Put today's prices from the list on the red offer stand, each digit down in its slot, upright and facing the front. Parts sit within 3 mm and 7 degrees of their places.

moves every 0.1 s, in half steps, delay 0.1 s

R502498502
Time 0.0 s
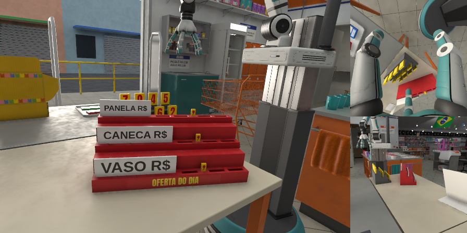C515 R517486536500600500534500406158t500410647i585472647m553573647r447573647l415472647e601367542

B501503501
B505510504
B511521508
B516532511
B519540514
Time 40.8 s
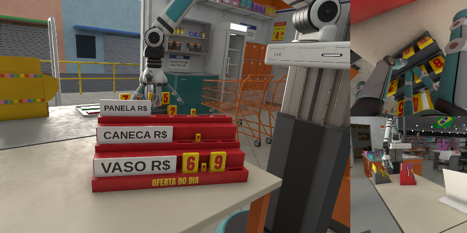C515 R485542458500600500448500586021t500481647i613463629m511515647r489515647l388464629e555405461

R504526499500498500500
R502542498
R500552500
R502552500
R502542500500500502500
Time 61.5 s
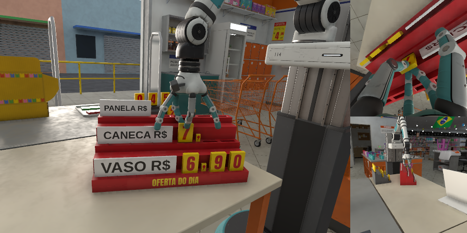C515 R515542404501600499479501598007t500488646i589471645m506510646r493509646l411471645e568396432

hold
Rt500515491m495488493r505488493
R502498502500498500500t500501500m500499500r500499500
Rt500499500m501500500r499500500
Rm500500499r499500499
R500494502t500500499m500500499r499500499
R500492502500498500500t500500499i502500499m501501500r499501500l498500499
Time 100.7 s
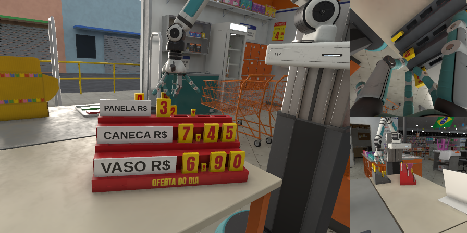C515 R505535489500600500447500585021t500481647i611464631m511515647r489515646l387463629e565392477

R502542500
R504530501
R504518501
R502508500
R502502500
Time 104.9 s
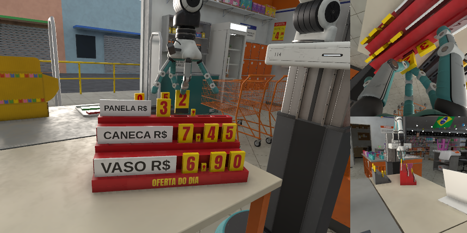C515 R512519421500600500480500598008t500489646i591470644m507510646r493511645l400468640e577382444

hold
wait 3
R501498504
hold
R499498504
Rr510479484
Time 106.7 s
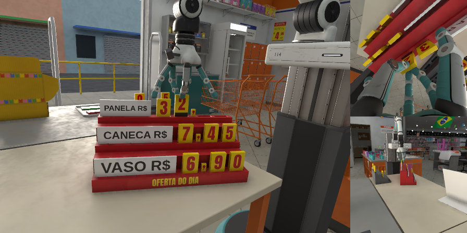C515 R511523421500600498483501599008t500489646i589471645m507510646r493511645l400468640e575384444

R502508502r509478485
R502508502
R502508502
R502508502
hold
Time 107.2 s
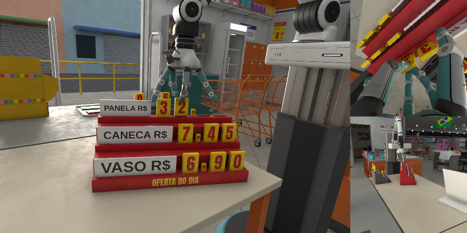C515 R511526421500600498483501599008t500489646i589471645m507510646r493510645l400468640e574385444

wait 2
Rt500515491m495487492r505488493
Rt500501500m500499500r500499500
Rt500499500m500501500r500501500
R500498502500498500500
Rt500500499m501500499r499500499
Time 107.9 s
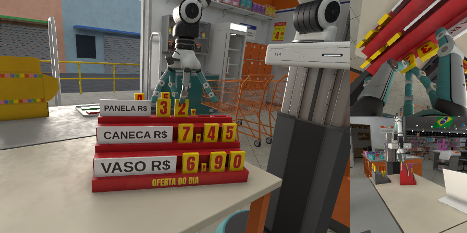C515 R511526421500600498483501599010t500487647i589471645m507511647r493511646l400468640e573385444

R502494502t500500499m501500499r499500499
R502486502t500496499i502499499m503503499r497503499l499500499
R502478502t500494499i512496493m504504500r496505500l494498495
R501468508500498502500i517494489r496504501l495498496
R497462520500496502500t500498500i517494488m501501501r498501501l488496490
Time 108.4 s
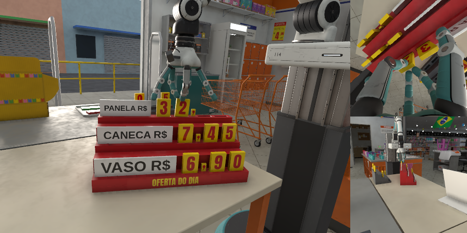C515 R511524421500600499482501598016t500484646i590471645m509513646r491513645l401468641e575384444

R494462546500494500500i512496491r500499501
R488466571500492498500i508498494l492497494
R483470595500490500500i505499496
R481476612500486500500l496499497
R480482620502486500500l496499496
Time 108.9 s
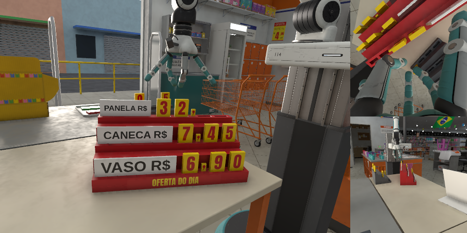C515 R509514436499600498475501597022t500481646i612464630m511515647r489515646l392465633e579379452

R477486622502486500500i501499499l497499497
R477492622502484500500l497499497
R479500622502484500500l497499498
R479504622502486500500l496499496
R480510620502486500500l498499498
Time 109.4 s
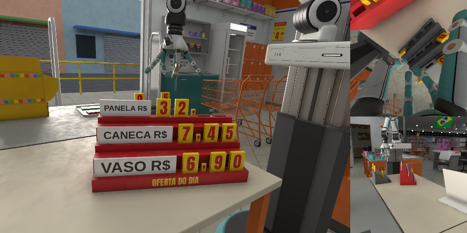C515 R502512469500600499461501592022t500481646i613463629m511515647r489515646l389464631e577379466

R481518612502486500500
R482524603502488500500
R487530583502490500500
R491536563502492500500
R497536540
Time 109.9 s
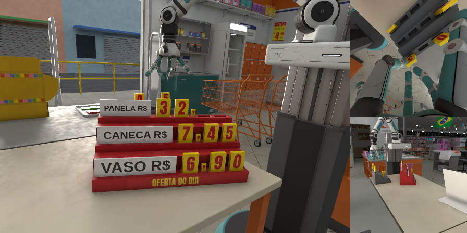C515 R497518499500600499450501587022t500481646i613463629m511515647r489515646l387463629e570387480

R499534522502498502500
R501524508502498502500
R502514500
R502506498
R502504498
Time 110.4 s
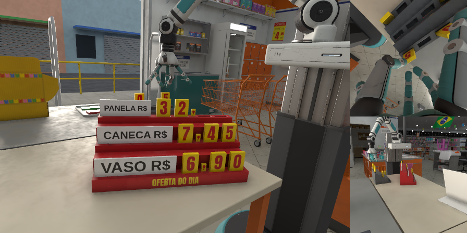C515 R496526505500600500448500585022t500481646i613463629m511515647r489515646l387463629e566393483

hold
hold
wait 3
R504496499
hold
R504498499
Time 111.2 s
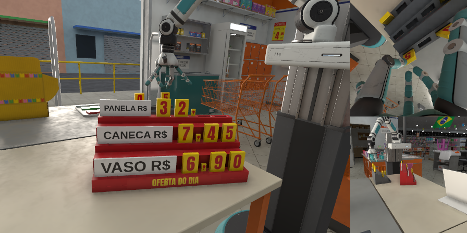C515 R496527505500600500448500585022t500481646i613463629m511515647r489515646l387463629e566393483

hold
R502498498
R502500498
R504508499
R504520499
R504526499500498500500
R502526500
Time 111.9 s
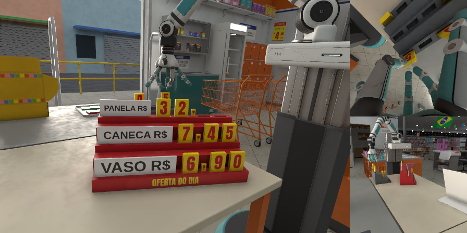C515 R496529504500600500448500585022t500481646i613463629m511515647r489515646l387463629e565394484

R502518500
R504510501
hold
R502500500
hold
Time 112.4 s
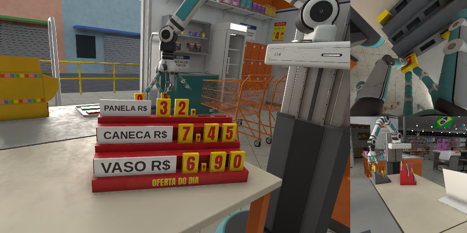C515 R496534505500600500447500585022t500481646i613463629m511515647r489515646l387463629e563397484

hold
hold
R500498498500502500500t500502500m498497500r502498500
R498498498t500504500m497496500r503496500
Rm497496500
Rt500504501m497496500r503496500
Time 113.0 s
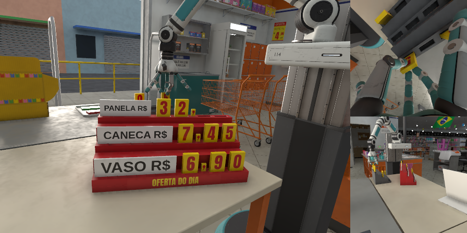C515 R496534504500600500448500586019t500482646i613463629m510514647r490514647l387463629e563397484

R502498500500502500500t500504501m497496500r503496500
R502496500t500501500m497495500r503496500
R504490501t500506497m496495497r503496497
R504480499t500517489i497501503m491487490r509488490l503501503
R502464498t500527481i494502505m486481483r513482484l506502505
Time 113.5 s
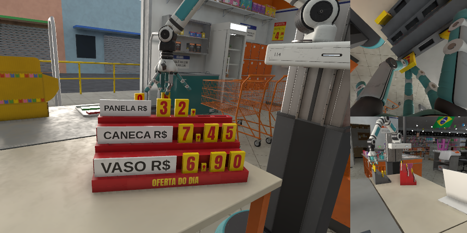C515 R496534504500600500449500586010t500485647i613463629m507509648r493510647l387463629e563397484

R505450495t500528478i492503507m485480481r514480482l507503506
R513444480500502500500t500528479m485479482r514480483l506502505
R520442458500506500500i494502505m486479482l506502505
R531446436500508500500t500527480i494502505l506502505
R542452415500510500500i494502504l506502504
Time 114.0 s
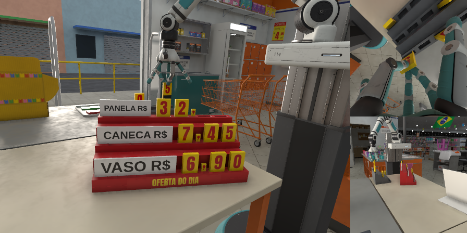C515 R498521500500600500451500587007t500487646i605466636m506509646r494509646l395466636e569388480

R547460403500512500500i497501502
R548468398500512500500
R550476396498512500500i497501502r513480484l504501502
R551482394498514498500l505502503
R551486394498514498500l506502503
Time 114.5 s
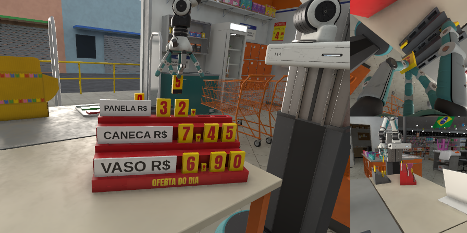C515 R510511473499600500460499592007t500487646i599468640m506509646r494509646l402468641e582376467

R551490394498512500500
R550494396498512500500l504501502
R548498398500512500500l504501502
R545506405500512500500
R540510417498510500500
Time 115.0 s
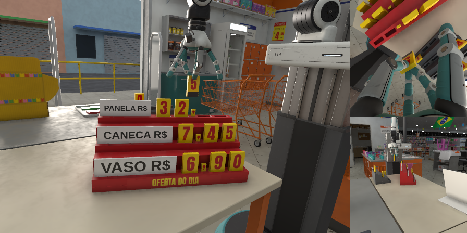C515 R522509446500600501471499596007t500487646i596469642m506509646r494509646l409470644e591371456

R533516432498508500500
R527520447498508500500
R516524468
R508526485498502500500
R504522497m487478481
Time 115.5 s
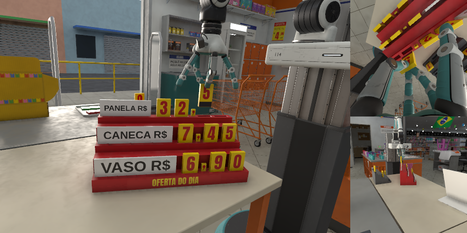C515 R531514426500600501480499598007t500487646i596469642m506509646r494509646l411471645e591372448

R502514500
R502506502
R502502502
R502502502
hold
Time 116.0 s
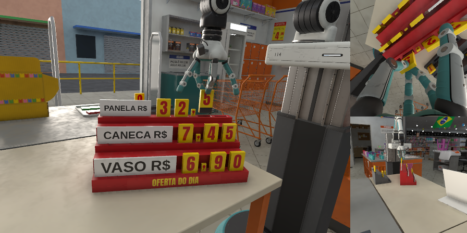C515 R532518425500600500480500598007t500487646i596469642m506509646r494509646l411471645e588374447

R500500502
R499500504
R501500504
R502500502
Rr512479483
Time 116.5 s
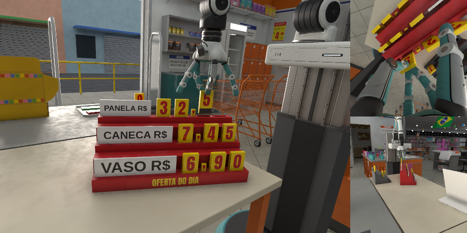C515 R531519425500600500480500598007t500487646i596469642m506509646r494509646l411471645e588374447

hold
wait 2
R501498504
hold
R499498504
hold
